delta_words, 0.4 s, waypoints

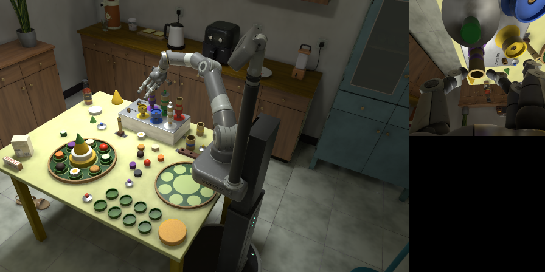R -267 1028 1842, -37 91 19, -55 -5 -84, 41, tips 0 -33 176, 30 106 172, 0 31 178, -30 98 175. Base. Camera 2133, 5 60 80, 100 -8 0

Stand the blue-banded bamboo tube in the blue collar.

R right 35 up 59 near 37 tipnear 2 cw 3 tipright 3 open 32t500484500i500517488m500516500r500524484 B500500500
